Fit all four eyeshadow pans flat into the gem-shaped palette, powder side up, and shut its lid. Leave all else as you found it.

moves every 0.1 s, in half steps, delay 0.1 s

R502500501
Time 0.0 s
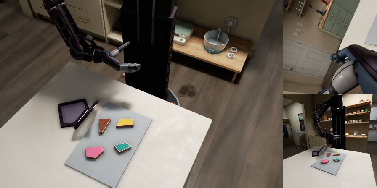C550 R492665435592487537539538416081t513490603i518589604m503590605r489590602l476588586e420612473

Rm500499500
Ri498500500m500484499r500491501l500498501
Ri496500500m500463488r500464495l502480506
Ri496500500m501452468r502446473l505455497
Ri497500500m502463463r502455456l506448474
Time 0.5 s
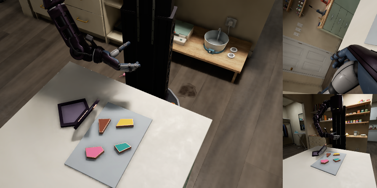C550 R492665435592487537539538416074t513490603i515589604m503563600r489567602l477577590e420612473

Rm502483472l504465460
Rr501496480
Rm500498494l500499486
Rm500500496r500500498l501500498
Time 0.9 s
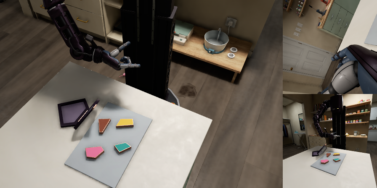C550 R492665435592487537539538416061t513489603i513589604m505537567r491533560l482532555e420612473

Rr500501496l500501498 B501505505
Rr500501497 B504518519
B507534535
Rr500500499 B509545546
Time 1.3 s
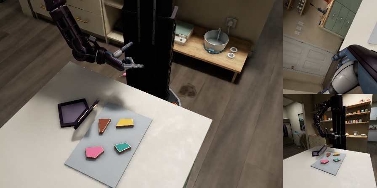C550 R497665434591487540542538417061t513489603i513589604m505537563r492534556l482533551e423612470

B510547548
B509540541
B505525526
B502512513
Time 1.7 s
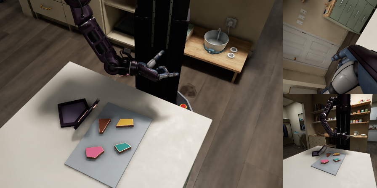C550 R527665423585487551552539424061t513489603i513589604m505537563r492534556l482533550e446612451

B505512515
B511525528
B516539542
B517545548
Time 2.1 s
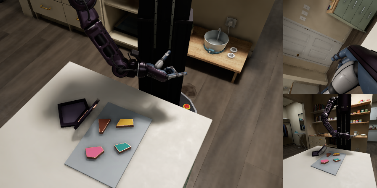C550 R535665422582487556557537427061t513489603i513589604m505537563r492534556l482533550e456612444

B516541544
B512528530
B505511512
hold
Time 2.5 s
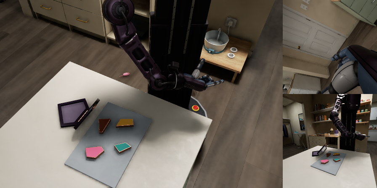C550 R563665414575488565564539434061t513489603i513589604m505537563r492534556l482533550e479612428

hold
hold
hold
hold
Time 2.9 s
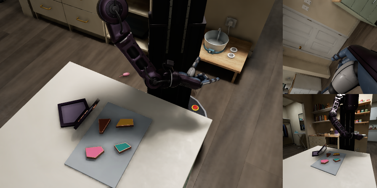C550 R559665416575487565564538433061t513489603i513589604m505537563r492534556l482533550e479612428

hold
hold
hold
hold
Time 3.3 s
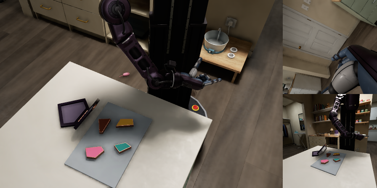C550 R560665415575487565564538433061t513489603i513589604m505537563r492534556l482533550e479612428

hold
R489494495484500512500t500505501i500496501
R472488490467500525500
R451482482459502534500i500494501
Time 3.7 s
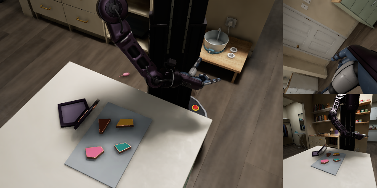C550 R558665415575495565562537431057t513492604i513587605m505537563r492534556l482533550e477611427

R439480479460502535500t500505501i500494501m500500499
R429476477462502536500t500513502i500487502m500500498r500500498l500500498
R425476476463502538500t500505501i500495501m500500499r500500499l500500499
R420474473465504539500t500510501i500491501m500500498r500500498l500500498
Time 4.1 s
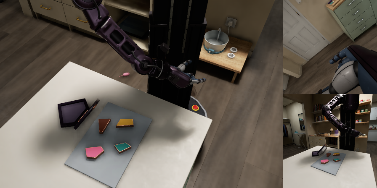C550 R545662410573532561553530421043t513501606i513576606m505537562r492534555l482533550e461598425

R416474471467504540500t500495499i500506499m500500501r500500501l501500501
R416474471469506541500
R416476471468506543500l500500501
R414476473470506543500t500497499
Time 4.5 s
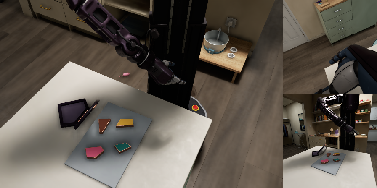C550 R528658404561564547542524412046t513499605i513580606m505537562r492534555l482533550e449581424

R416476473472508544500
R418478472475510546500
R419478470477510547500e490432498
R419478470479510547500e482456516
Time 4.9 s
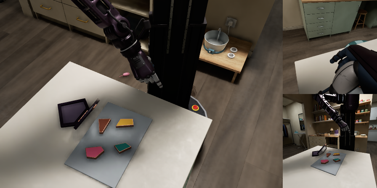C550 R509654397540587528530517406049t513497604i513581606m505537562r492534555l482533550e445563422

R419480475481510548500e477474527
R423482477481510548500e481480522
R425482476482512549500e488490517
R433484474484514550500e488504517
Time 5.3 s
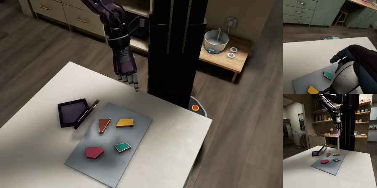C550 R492650391511599513518511402049t513497604i513581606m505537562r492534555l482533550e441556426

R437484474484514550500e493512510
R442486478487514549500e502518501
R447488481489516550500e509522491
R459492484491518551500e517534481
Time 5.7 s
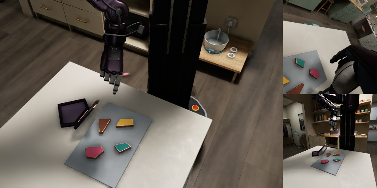C550 R478647386478597504505505400049t513497604i513581606m505537562r492534555l482533550e439557428

R474496489492516547500e525540474
R490498493495510531500e517526481
hold
hold
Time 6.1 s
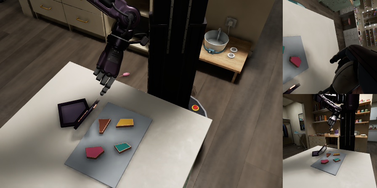C550 R472646384454589503496501400049t513497604i513581606m505537562r492534555l482533550e443563424

hold
R501498503
hold
R502502501
R502510501e499512502
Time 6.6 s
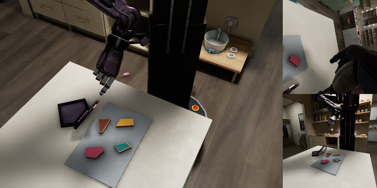C550 R472646384453588502495500400049t513497604i513581606m505537562r492534555l482533550e443564424

R502520501e499522502
R502532501e499534502
R502542501e500542500
R504552502e503550499
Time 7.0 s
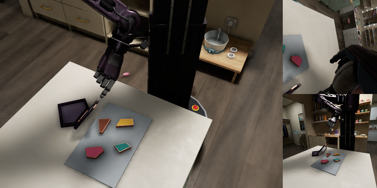C550 R472650384453588502495500400049t513497604i513581606m505537562r492534555l482533550e443568424

R504548502e503546499
R502540501e500540500
R502540501e499542502
R502540501e499542502
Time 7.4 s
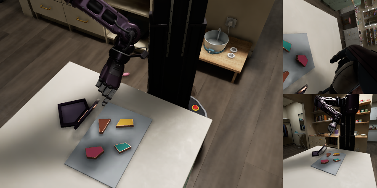C550 R472660384453588503495500400049t513497604i513581606m505537562r492534555l482533550e444577424

R502538501e500540500
R502540501e500542500
R504544502e499546502
R503542503e499544502
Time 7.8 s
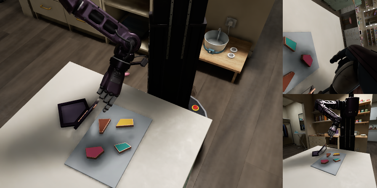C550 R472668384453588502495500400049t513497604i513581606m505537562r492534555l482533550e444585424

R502542501e499542502
R502536501e499538502
R502536501e500536500
R502534501e497536501
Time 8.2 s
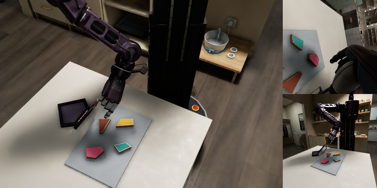C550 R472677384453588503495500400049t513497604i513581606m505537562r492534555l482533550e444594424

R502540501e499542502
R502538501e499540502
R502536501e500538500
R502540501e500542500
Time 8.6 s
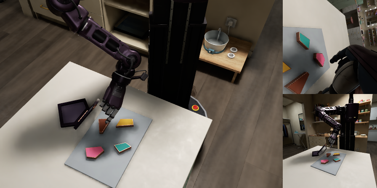C550 R472684384453588503495500400049t513497604i513581606m505537562r492534555l482533550e444602424

R502544501e499546502
R502542501e499544502
R502532501e497538503
R502520501e497528503
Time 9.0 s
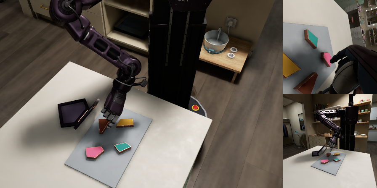C550 R472693384453588503495500400049t513497604i513581606m505537562r492534555l482533550e444610424

R501510503
hold
hold
R502500501
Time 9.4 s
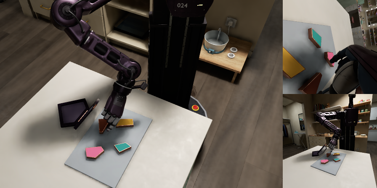C550 R472696384453588502495500400049t513497604i513581606m505537562r492534555l482533550e443614424

hold
hold
R490518498499508506500
R476536496500514511500
R472544499500512509500
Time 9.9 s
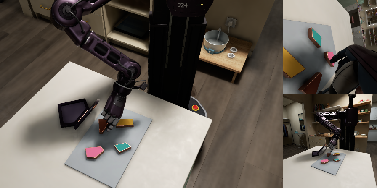C550 R471697384452588503494500400049t513497604i513581606m505537562r492534555l482533550e444614424

R475540502
R480532506
R486524507499500502500
R496512505
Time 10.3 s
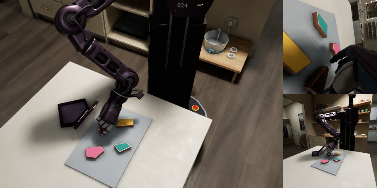C550 R466704384449586506488500401049t513497604i513581606m505537562r492534555l482533550e445619423

R501506503
R502500501
hold
hold
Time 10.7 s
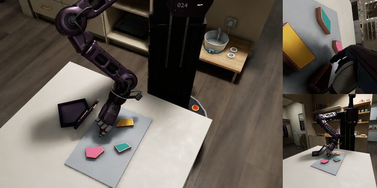C550 R464707384448585506488500401049t513497604i513581606m505537562r492534555l482533550e445620423

hold
hold
R504498500
hold
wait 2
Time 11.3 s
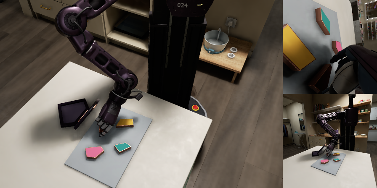C550 R465707384448586506488500401049t513497604i513581606m505537562r492534555l482533550e445620423

Rt500506500i500496500
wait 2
Rt500505500i500497500
Rt500505500i500496500
hold
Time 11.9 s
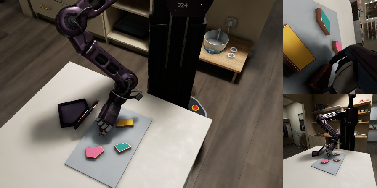C550 R465707384448586506488500401041t513503604i513577606m505537562r492534555l482533550e445620423

Rt500501500i500499500
Rt500505500i500495500m500500499r500500499l501500499
R504494502t500506500i500494500m500500497r500500497l501500498
R512474497501498498500t500507500i500493500e496482498
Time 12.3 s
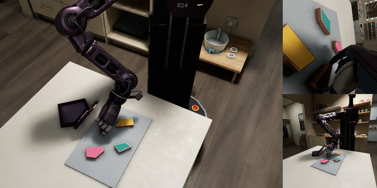C550 R465707384448586506488500401038t513505604i513575605m505537562r492534555l482533549e445620423

R525450494502496495500t500508500i500493500m500500497l500500498e491466500
R532424501502494490500m500500497r500500498l500500498e479452513
R531406514502494486500r500500498
R521398531502494486500m500500497r500500498l500500498
